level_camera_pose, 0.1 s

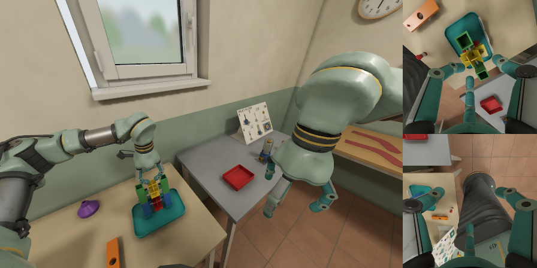R 188 278 196, 0 100 2, 11 2 -99, 104, tips 0 -60 147, 52 30 146, -52 30 147. L -206 425 385, -6 100 4, -52 -7 85, 46, tips 0 55 147, 17 -10 147, -16 -9 147. Base. Head 12 30. Camera 687, 0 50 87, 100 0 0
R547569299500600502511502401104t500500500i500500500m500500500 L449606346494600504448493585046t500500500i500500500m500500500 B500500500 E500500

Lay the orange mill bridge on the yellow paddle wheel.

R548570299500600502511502401104t500499500 L449606346493600504448493585046 B493505496
